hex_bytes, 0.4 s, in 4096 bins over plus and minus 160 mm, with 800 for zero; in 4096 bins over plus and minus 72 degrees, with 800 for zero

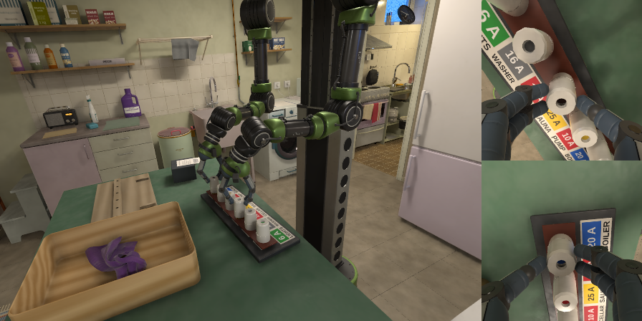R -138 429 889, 1 100 0, 87 -1 50, 32, tips 0 -26 145, 12 23 146, -12 23 147. L -37 430 712, 1 100 -1, -100 1 7, 31, tips 0 25 145, 12 -23 147, -12 -23 147. Base. Camera 529, -3 38 93, 100 7 0

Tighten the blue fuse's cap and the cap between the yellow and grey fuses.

7FB7F78017FD7FFD3DE628008967CC80078D7DE8007927DB7FF7FC8098027FCD3BE488007627C88008707D78008747D4800800800
